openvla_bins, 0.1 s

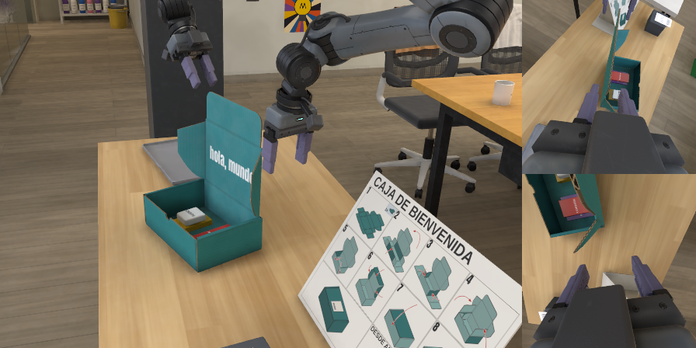R 50 -27 1165, -10 85 52, 81 -24 54, 76. L -138 -225 1363, 38 89 -24, -81 20 -55, 36. Base. Camera 706, 2 -91 -42

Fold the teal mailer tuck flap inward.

128 128 128 128 128 128 205 133 139 125 128 128 128 96 128 128 128
